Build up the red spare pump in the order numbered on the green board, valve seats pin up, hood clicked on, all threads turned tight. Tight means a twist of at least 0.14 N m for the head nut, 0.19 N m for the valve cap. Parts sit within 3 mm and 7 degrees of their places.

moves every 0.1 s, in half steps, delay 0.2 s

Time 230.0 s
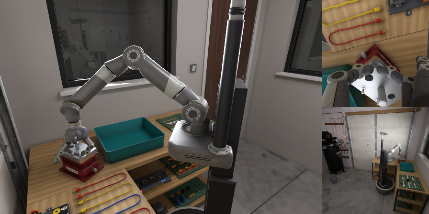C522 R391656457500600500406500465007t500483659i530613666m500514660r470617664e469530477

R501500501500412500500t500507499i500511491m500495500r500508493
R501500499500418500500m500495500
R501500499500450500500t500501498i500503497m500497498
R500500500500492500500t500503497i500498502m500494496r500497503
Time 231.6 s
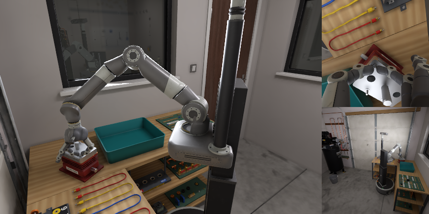C522 R391656457500600500401500486005t500484658i530602673m500513660r470602673e469530477

R500500500500490500500t500499500i500504498m500501500r500504498
R500500500500458500500t500497500m500502500
R500500500500426500500t500496500i500502499m500504500
R501500501500414500500t500497500i500503498m500504500r500504498
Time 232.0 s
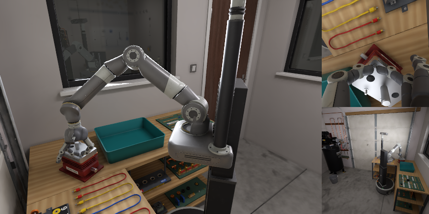C522 R391656457500600500402500478006t500484658i530603673m500513660r470603673e469530477

R501500501500414500500t500506500i500520485m500495500r500521485
R501500499500412500500t500506500m500495500
R501500499500418500500t500506500m500495500r500515488e500512527
R500500500500450500500t500501498m500498498
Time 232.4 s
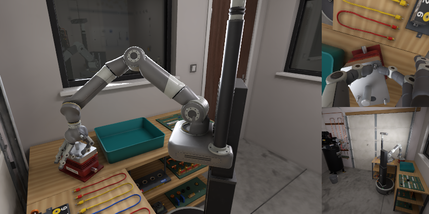C522 R391656457500600500443500418006t500484659i530619662m500514661r470619662e469532483

R500502500500490500500t500503497i500499501m500494496r500499500
R499502499500538500500t500505496i500493506m500491494r500493506
R499500501500574500500t500506496m500490494r500493506
R499500501500588500500i500492506m500490495r500492506
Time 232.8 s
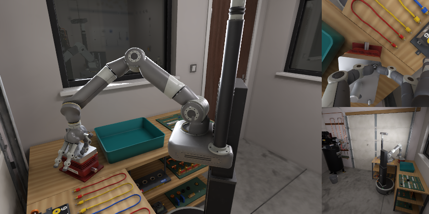C522 R391656457500600500458500409005t500484658i530623658m500513660r470623658e469533485

R499500501500590500500i500492506r500492506
R499500501500590500500i500492506r500492506
R499500501500584500500t500505497i500495503m500492496r500495503
R499500501500548500500t500502499i500501499m500497499r500501499
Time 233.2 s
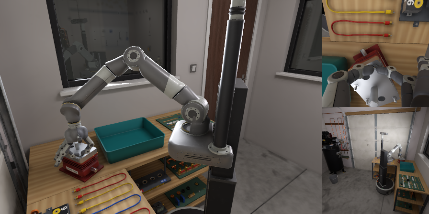C522 R391656457500600500410500456005t500484658i530613666m500513660r470613666e469531480

R500500500500506500500t500499500i500505496m500501500r500505496
R500500500500462500500t500498500m500503500
R500500500500426500500t500496500m500504500r500503498e501508526
R500500500500412500500
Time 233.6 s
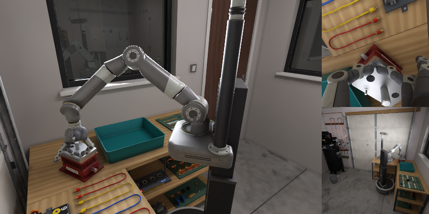C522 R391656457500600500402500479006t500484658i530613666m500513660r470613666e469530477

R501500501500412500500t500505500i500510492m500495500r500510492
R501500499500412500500m500495500
R501500499500418500500m500495500
R500500500500450500500t500501498m500498498
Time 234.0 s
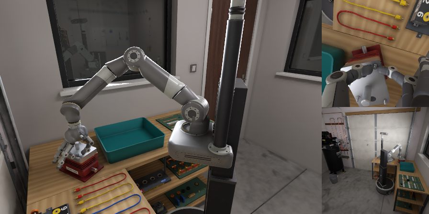C522 R391656457500600500436500423007t500483658i530619661m500514661r470620661e469532482

R500500500500490500500t500503497i500498502m500494496r500498502
R500500500500538500500t500505496i500493506m500491495r500493506
R500500500500574500500t500506496m500490494e501494486
R500500500500588500500i500492506r500492506
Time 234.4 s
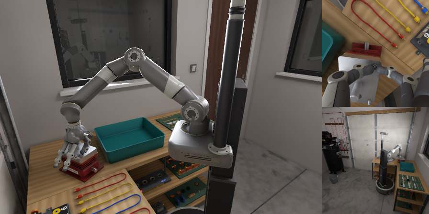C522 R391656457500600500458500409005t500484658i530623658m500513660r470623658e469533484

R500500500500590500500t500507496i500492506r500492506
R500500500500590500500i500492506r500492506
R500500500500582500500t500505497i500495503m500492496r500495503
R500500500500550500500t500502499i500502499m500497499r500502499
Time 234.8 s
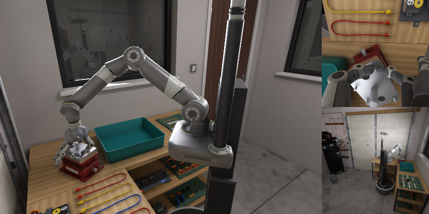C522 R391656457500600500410500456005t500484658i530613666m500513660r470613666e469531480

R500500500501508501500t500499500i500505496m500501500r500505496
R500500500501460501500t500498500m500502500
R500500500500426500500t500496500m500504500
R500500500500414500500e499512533
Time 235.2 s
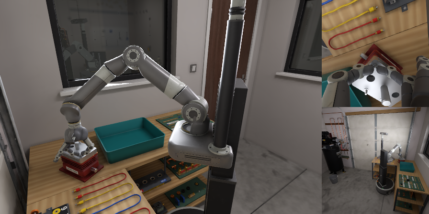C522 R391656457500600500402500479006t500484658i530614666m500513660r470614666e469530477

R500500500500412500500t500506500i500510492m500495500r500510492
R501500501500412500500t500506500m500495500
R500500500500418500500t500506499m500495499
R501500499500450500500t500502498m500497498
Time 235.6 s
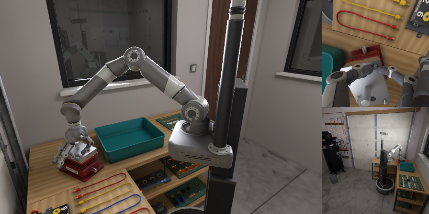C522 R391656457500600500436500423007t500483659i530620661m500514661r470620661e469532483

R500500500500490500500t500503497i500497503m500494496r500497503
R500500500500538500500t500505496i500493506m500491494r500493506
R500500500500574500500t500506496m500490494
R500500500500588500500t500507496i500492506r500492506
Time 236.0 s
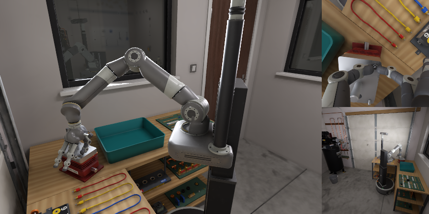C522 R391656457500600500458500409005t500484659i530623658m500513661r470623658e469533485

R500500500500590500500i500492506r500492506
R500500500500590500500i500492506r500492506
R499500501500582500500t500505497i500495503m500492496r500495503e500494482
R499500501500548500500t500502499i500502499m500497499r500502499
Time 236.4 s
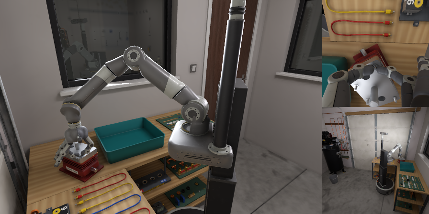C522 R391656457500600500410500456005t500484659i530613666m500513660r470613666e469531480

R500500500500508500500t500499500i500505496m500501500r500505496
R500500500500462500500t500498500m500502500
R500500500500426500500t500496500m500504500r500502498
R500500500500412500500i500503498m500504500r500503498
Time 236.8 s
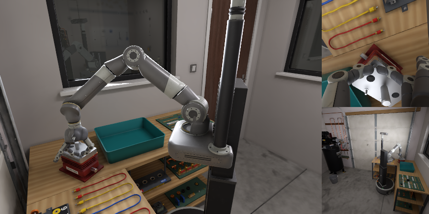C522 R391656457500600500402500479006t500484659i530614666m500513660r470614666e469530477

R501500499500412500500t500506499i500510492m500495499r500510492
R501500499500412500500t500507499m500495499
R500500500500418500500m500495500
R500500500500450500500t500501499m500498499
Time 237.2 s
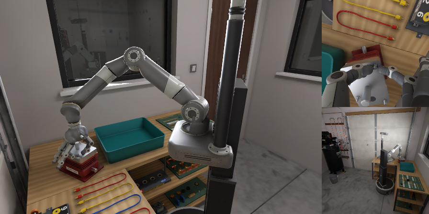C522 R391656457500600500436500423007t500483659i530620661m500514660r470620661e469532482

Rt500503497i500498502m500494496r500498502
Rt500505496i500493506m500491495r500493506
R500500500500500500500t500506496m500490495
Rt500507496i500492506m500490495r500492506
